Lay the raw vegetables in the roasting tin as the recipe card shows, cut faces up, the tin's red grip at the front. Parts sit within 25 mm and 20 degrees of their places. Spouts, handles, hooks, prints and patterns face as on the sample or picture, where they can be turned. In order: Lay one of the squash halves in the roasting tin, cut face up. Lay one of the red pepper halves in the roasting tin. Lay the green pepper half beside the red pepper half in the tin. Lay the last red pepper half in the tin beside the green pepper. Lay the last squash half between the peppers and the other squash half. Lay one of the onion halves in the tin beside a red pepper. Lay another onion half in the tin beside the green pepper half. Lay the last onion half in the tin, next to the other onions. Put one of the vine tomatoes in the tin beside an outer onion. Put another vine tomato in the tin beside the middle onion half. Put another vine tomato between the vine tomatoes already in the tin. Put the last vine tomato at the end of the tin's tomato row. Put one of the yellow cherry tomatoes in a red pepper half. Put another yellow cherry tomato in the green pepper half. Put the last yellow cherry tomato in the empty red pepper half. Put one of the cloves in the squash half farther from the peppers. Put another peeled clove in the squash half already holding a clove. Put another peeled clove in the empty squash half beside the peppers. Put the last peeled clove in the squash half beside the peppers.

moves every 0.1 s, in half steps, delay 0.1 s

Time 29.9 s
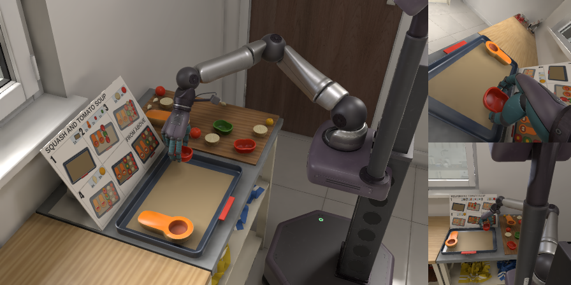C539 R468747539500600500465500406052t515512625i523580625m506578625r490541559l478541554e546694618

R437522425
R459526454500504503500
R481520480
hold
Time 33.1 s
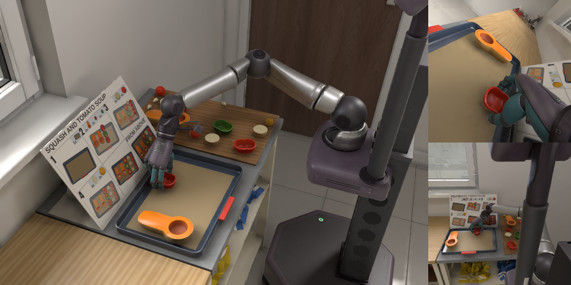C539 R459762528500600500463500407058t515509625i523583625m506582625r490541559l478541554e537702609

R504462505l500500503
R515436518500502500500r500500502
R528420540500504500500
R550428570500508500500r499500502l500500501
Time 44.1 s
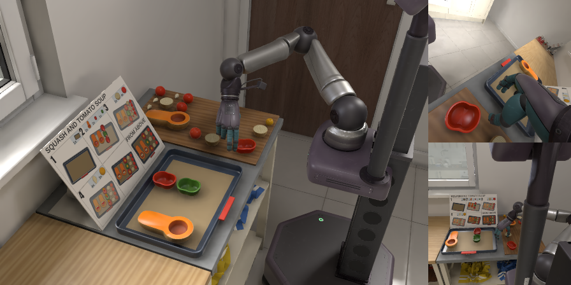C539 R517747561500600500495500400059t515509624i524584625m506584625r490540566l479539559e581697643

R558512558500486500500
R535510536502490499500
R517508517
hold
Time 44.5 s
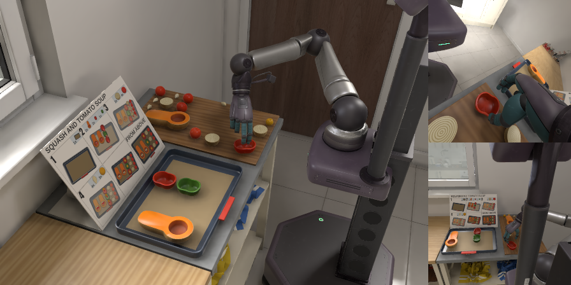C539 R526749571499600500503500400059t515509624i524584625m506584625r490540566l479539560e594701648

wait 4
R502500499
R502500496
hold
hold
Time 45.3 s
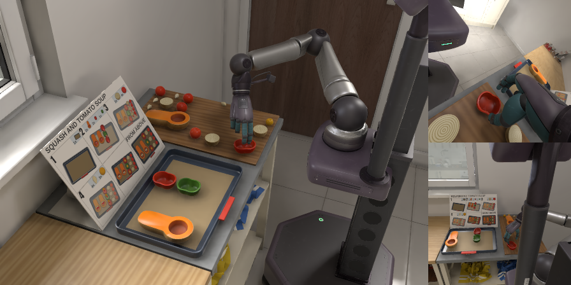C539 R526749571500600500504500400059t515509624i524584625m506584625r490540566l479539560e594701648

hold
R502514499498488501500t500496500i500505500m500505500
R503528500498480501500
R502544499500480500500
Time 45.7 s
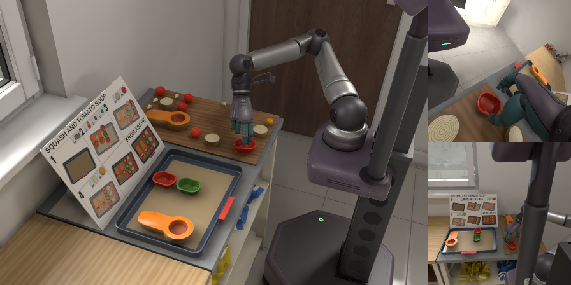C539 R526751571500600500509500400065t515507624i524587625m506587625r490540566l479539560e593703648

R502550499500488500500
R502548499e490528503
R502538499
R502522499
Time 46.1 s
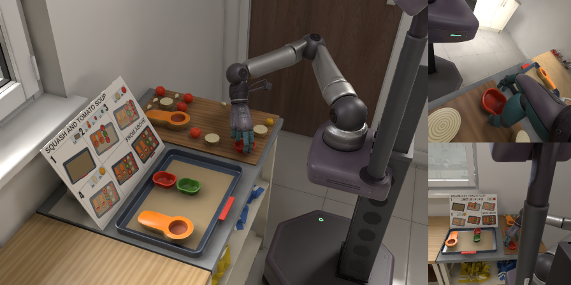C539 R526759571500600500514500401068t515506624i524588625m506588625r490540566l479539560e591708649

R502510499
hold
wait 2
Rt500506500i500495500m500495500
hold
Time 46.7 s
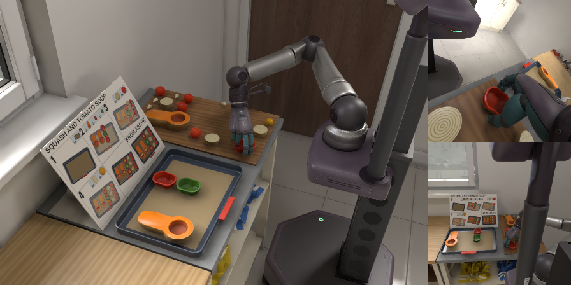C539 R526761571500600500514500401068t515506624i524588625m506588625r490540566l479539560e591708649

Rt500506500i500495500m500495500
Rt500505500i500495500m500495500
Rt500504500i500495500m500495500
Rt500499500i500499500m500495500
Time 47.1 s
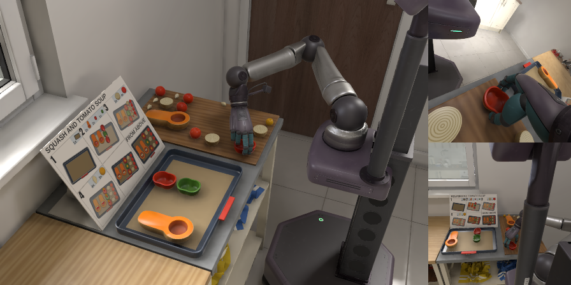C539 R526761571500600500514500401056t515512624i524583625m506583625r490540566l479539560e591708649

Rt500501500m500499500
Rt500506500i499498500m500499500r500500499l500500499
R502496499t500508500i499497500r500500497l501500497
R502484499m500498500
R500468497i500496500m500497499r500500497
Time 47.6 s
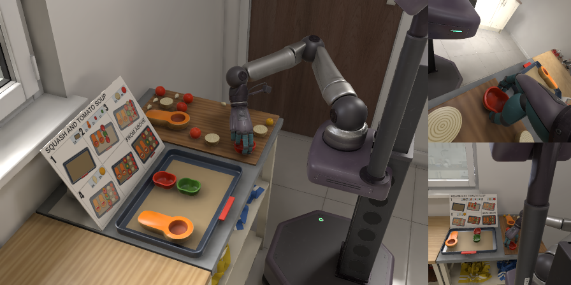C539 R526761571500600500514500401053t515513624i524581625m506581626r490540565l479539559e591708649

R493446482500506500500m500496499r500500497l500500498
R484432462500512500500l500501498
R468434427500520500500r500501498e453448474
R455448402500526500500e432448465
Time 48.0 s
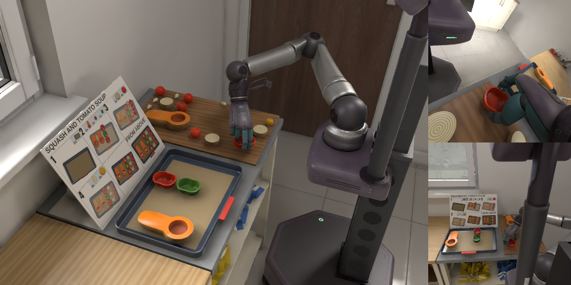C539 R525752567500600500510500401052t515513625i524581626m506580625r490540561l479539555e587701646

R446470381500530500500r500501498l500501498e416448455
R442484374500532500500e408450446
R441494372500532500500e408446436
R441498372498530501500
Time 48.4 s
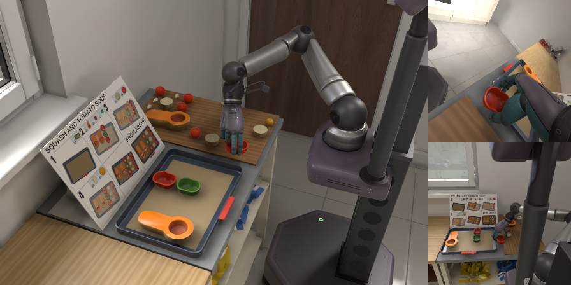C539 R516747550501600500495500400052t515513625i524581626m506580625r490541559l479541554e576694640

R442502374500530503500
R443504375500530503500
R448508384500530503500
R451514397498526501500e436462413
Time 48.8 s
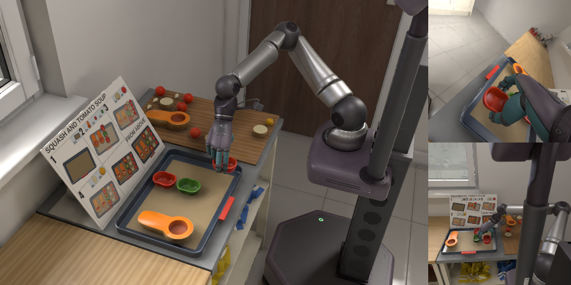C539 R506747528501600501477501403052t515513625i524581626m506580625r490541559l479541553e561684626

R464520426498520501500e454478435
R477524454498514501500e469490456
R491518479e486494477
R499510493e494498492
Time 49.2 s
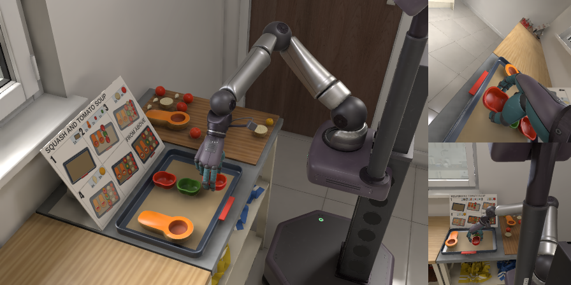C539 R499750513501600500464500407052t515513625i524581626m506580625r490541559l479541553e551678613

Re499500498
hold
hold
hold
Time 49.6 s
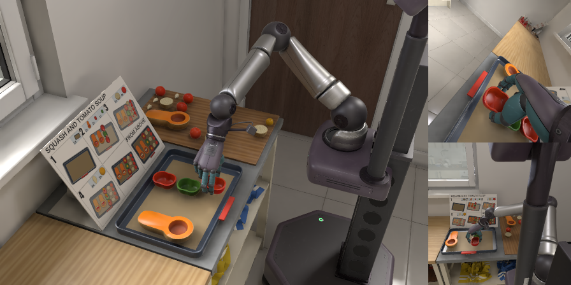C539 R499751513500600500464500407052t515513625i524581626m506580625r490541559l479541553e551678612

hold
R503496503500502500500
hold
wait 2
R501514502
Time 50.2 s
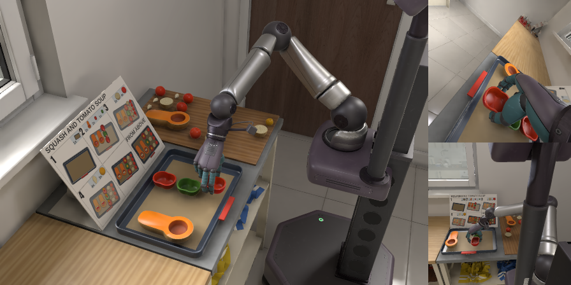C539 R499751513500600500463500407052t515513625i524581626m506580625r490541559l479541553e551678612

R503530500
R503546500
R503548500
R504542502e484520500
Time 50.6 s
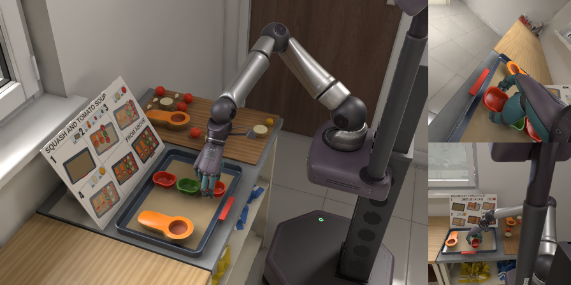C539 R499757513500600500463500407052t515513625i524581626m506580625r490541559l479541553e550679612

R503532500e488518502
R503520500e493512501
hold
hold
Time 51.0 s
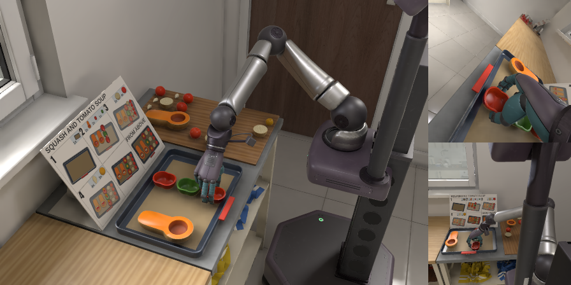C539 R499762513500600500463500407052t515513625i524581626m506580625r490541559l479541553e548681612

hold
Rt501504500i500498500m500498500r500501500
Rt500501500i500499500m500499500r500501500
Rt500499500i500501500m500501500r500499500
Rt500497500i500503500m500503500r500499500
Ri500503500m500503500
Rt500498500
R501496502m500502500r500500502l500500502
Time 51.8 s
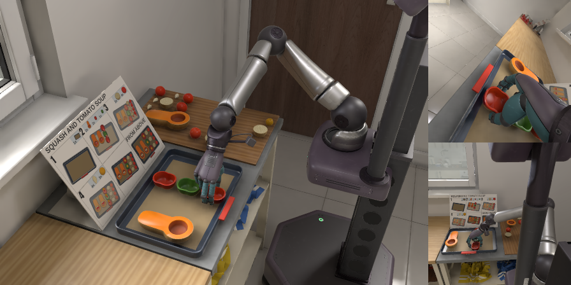C539 R499762513500600500463500407058t515510625i524584626m506583625r491541559l479541553e548681612

R501484502m500501500r500500504l500500503
R501466504
R495442519500498503500r499500504l500500503
R486426540502498506500
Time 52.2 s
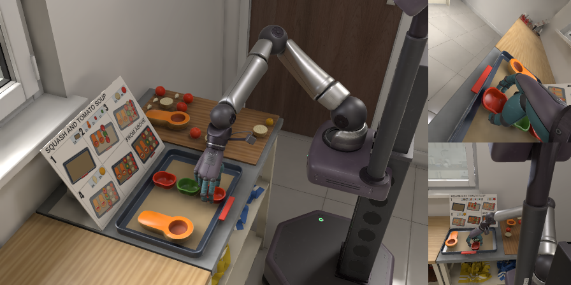C539 R499759513500600500463500407059t515510625i524584626m506584625r491540563l478541556e549681612

R473428574504496507500r500500502
R461444600504496507500r500500502l500499501
R450468622504496507500e541538568
R448484629502496509500e536548566
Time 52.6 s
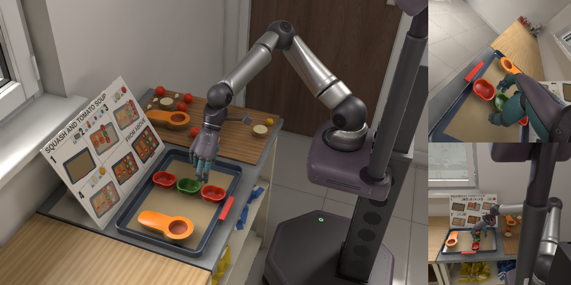C539 R492748528495600502465500406059t515510625i524584626m506584625r490540566l478540558e557681621

R448494631503496510500l501500501e534550560
R449498633503496510500l501500501e533546553
R448500631505496509500e529544544
R448500631505494509500l500499501e523544538
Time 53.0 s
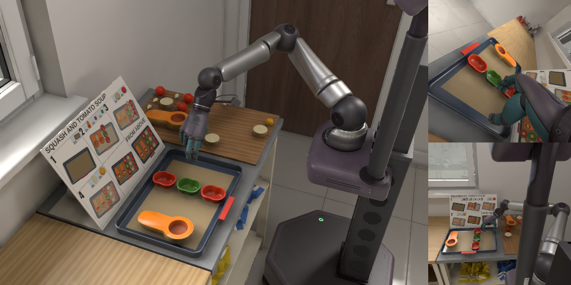C539 R484747548490599503467499406059t515510625i524584626m506584625r490540566l479540559e562688629

R448500631505494509500e518544532
R448498631503496510500e513542525
R448498631503496510500e509540521
R448498631503496510500e504538515
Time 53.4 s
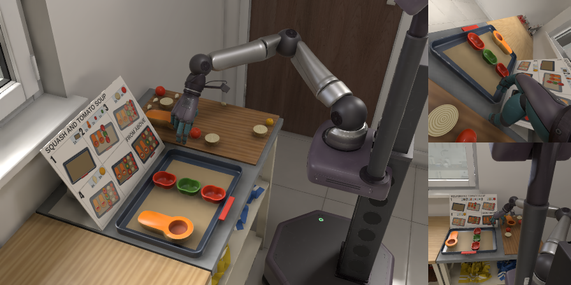C539 R474747571485599505470500405059t515510625i524584626m506584625r490540566l478539560e566696635

R447500630503496510500e498536510
R448500629503496510500e491536505
R452502620505496509500
R457504608504496507500
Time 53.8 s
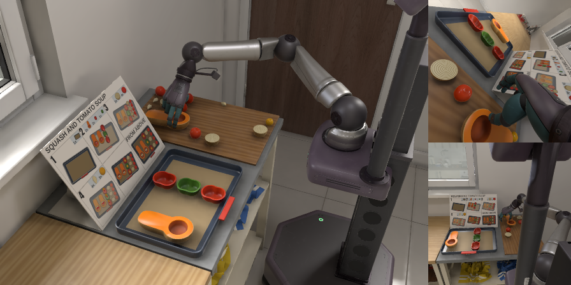C539 R464747597478597506473499404059t515510625i524584626m506584625r490540566l478539560e565703638

R468508581504496507500
R479510556
R490508529
hold
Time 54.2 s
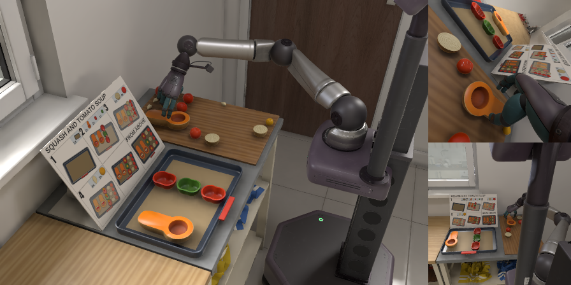C539 R459749608475597506474500403059t515510625i524584626m506584625r490540566l478539560e563706637

hold
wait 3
R500498497
hold
hold
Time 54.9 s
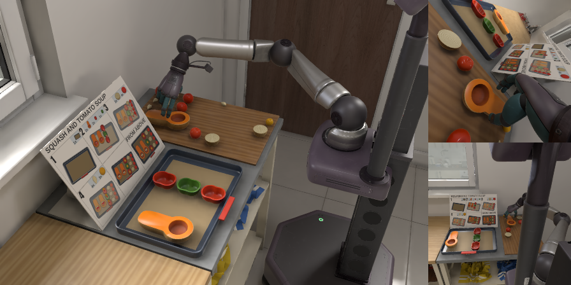C539 R459749609475597507474500403059t515510625i524584626m506584625r490540566l478539560e563706637

hold
hold
R498512501t500495500i500505500m500505500
R494528502500502500500
R490544503
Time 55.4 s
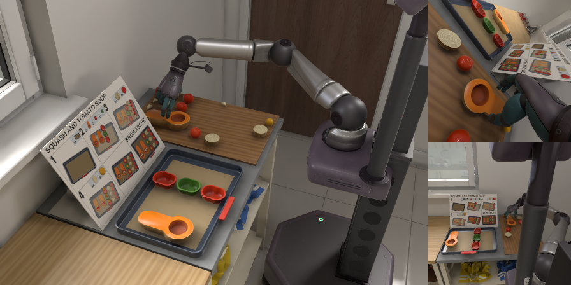C539 R458751609475597507474500403066t515506625i524587626m507587625r490540566l478539560e562707637

R488548502
R491544502
R493534501
hold
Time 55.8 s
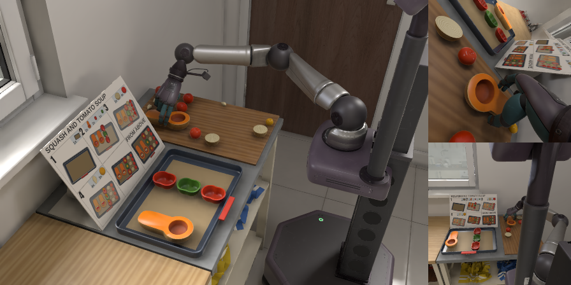C539 R456758609475597507473500404069t515505625i524589626m507588625r490540566l478539560e561710636

R500508500
hold
hold
Rt500504500i500496500m500495500
hold
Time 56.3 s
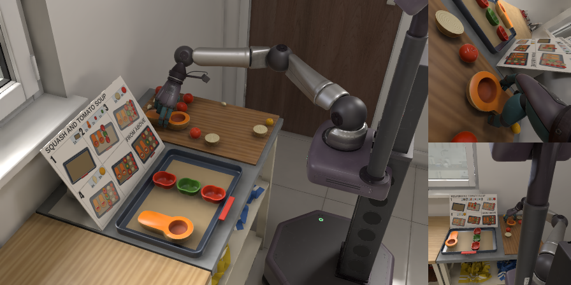C539 R456760609475597507473500404069t515505625i524589626m507588625r490540566l478539560e561711636

Ri500496500m500495500
Rt500504500i500496500m500495500
Ri500496500m500495500
Rt500503500i500501500m500495500
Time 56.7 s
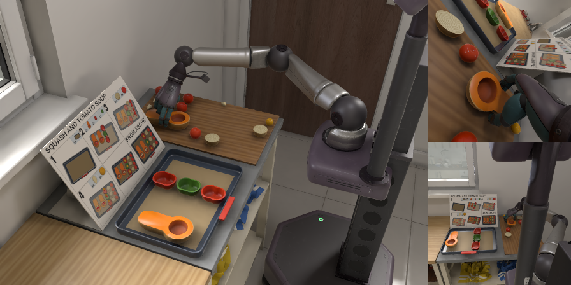C539 R456760609475597507473500404058t515509625i524584626m506582625r490540566l478539560e561711636

Rt500499500i499500500m500499500
Rt500506500i500497500m500498500r500500499l501500499
Rt501513499i499493500m500495499r500500497l501500497
Rt501517498i500492499m500493498
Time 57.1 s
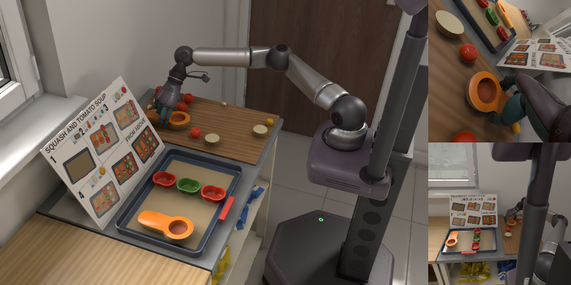C539 R456760609475597507473500404057t515510625i524583626m507580626r490540566l479539559e561711636

R502490499r500500497l501500497e496502498
R502472499t501516498i500491499m499491498r500500497l501501497e497494497
R508448485e504482499
R521426462i499490499r500500497l500500498
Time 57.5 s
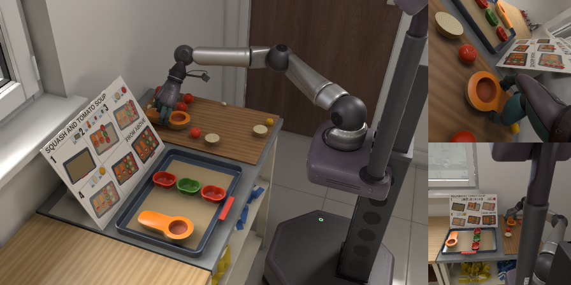C539 R456757609475597507473500404054t515512624i524582625m506580625r490540561l479540555e561710636

R541424430500502500500r500500497l500500498
R556440399500504500500
R570464377500504500500t500516498r500501497l500501498
R574482366500504500500e536458509
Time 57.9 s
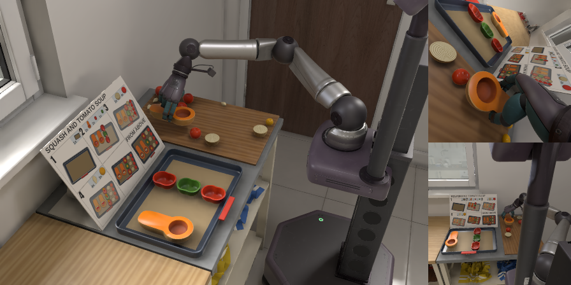C539 R464746594475597508472500404054t515512624i523582625m506579625r490540559l479540553e567701638

R573494362500504500500
R566496360498504501500i500491499r500501499l500501499
R556498355498504501500
R546498352497504500500e478446464
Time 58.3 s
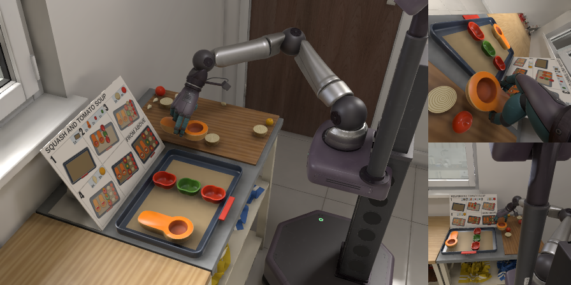C539 R474746573475596509470501405054t515512624i524582625m506579625r490541557l478541552e570695638

R533498348499504498500r499501499l500501499e458448449
R521496347499504498500e444448435
R507496346500504500500e434448420
R495496346e426454408
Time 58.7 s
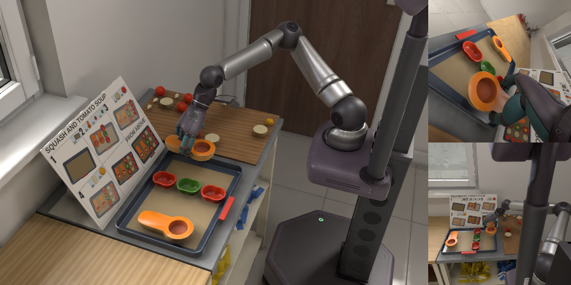C539 R479746544476597509467501406054t515512624i524582625m506579625r490542556l478542551e561683626

R483498348498504501500e423462398
R476498349498504501500e421472389
R474500356498504501500e427480387
R474506363498504501500e434490389
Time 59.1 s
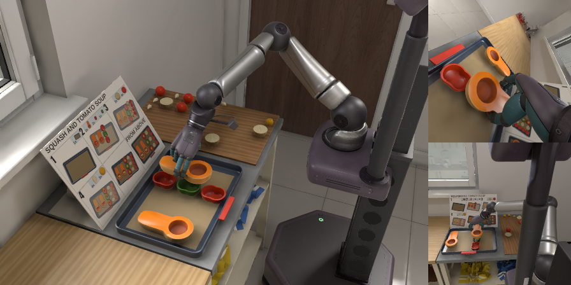C539 R475746518476597509465500406054t515512624i524582625m506579625r490542556l478542551e548678608

R481514389e445500405
R487522422e461506431
R494522458500502500500e475508461
R499514483e487506482
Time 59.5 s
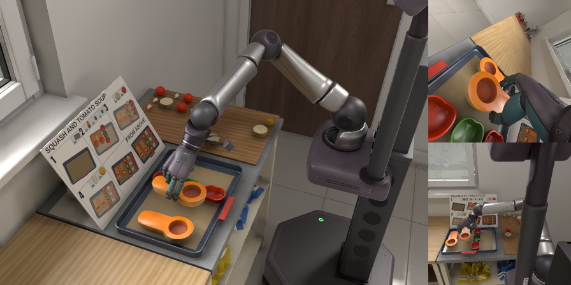C539 R472750502476597510463500407054t515512624i524582625m506579625r490542556l478542551e540678594

Re495504494
hold
hold
hold
hold
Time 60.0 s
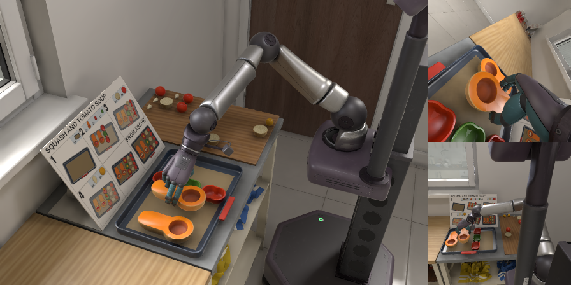C539 R472751501476597510463500407054t515512624i524582625m506579625r490542556l478542551e540678594

R503496503
hold
R503496503
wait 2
R504510502
R504526502
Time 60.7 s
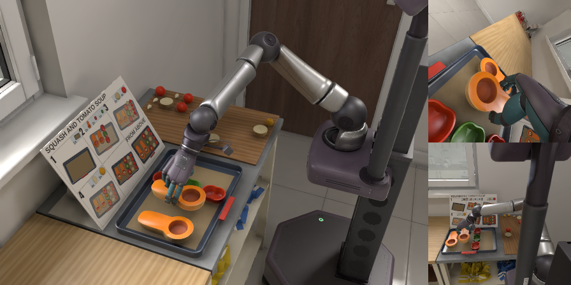C539 R472751501476597510463500407054t515512624i524582625m506579625r490542556l478542551e540678594

R503542500
R503546500t499517498m501492498r500501500
R503540500
R503532503
